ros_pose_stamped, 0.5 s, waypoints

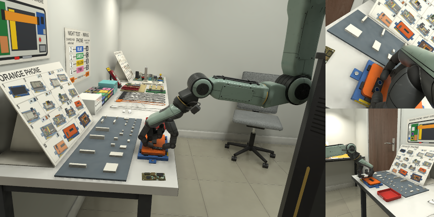R 241 392 23, -2 -1 -100, 58 81 -2, 17, tips 23 31 129, 23 80 130, 8 54 76, -14 51 68. Base. Camera -387 771 376, 82 -50 -27, -50 -86 8
pose: {position: {x: 0.2408, y: 0.3923, z: 0.0226}, orientation: {x: -0.307, y: -0.952, z: 0.006, w: 0.010}}
gripper: {position: 0.0170}
thumb: {thumb_x: 0.0228, thumb_y: 0.0309, thumb_z: 0.1291}
index: {index_x: 0.0232, index_y: 0.0802, index_z: 0.1302}
middle: {middle_x: 0.0079, middle_y: 0.0537, middle_z: 0.0763}
ring: {ring_x: -0.0136, ring_y: 0.0513, ring_z: 0.0677}
base: {forward: 0.0000, left: 0.0000, turn_left: 0.000}

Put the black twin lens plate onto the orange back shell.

pose: {position: {x: 0.2408, y: 0.3923, z: 0.0274}, orientation: {x: -0.307, y: -0.952, z: 0.007, w: 0.010}}
gripper: {position: 0.0099}
thumb: {thumb_x: 0.0222, thumb_y: 0.0380, thumb_z: 0.1261}
index: {index_x: 0.0236, index_y: 0.0741, index_z: 0.1277}
middle: {middle_x: 0.0079, middle_y: 0.0527, middle_z: 0.0878}
ring: {ring_x: -0.0136, ring_y: 0.0483, ring_z: 0.0782}
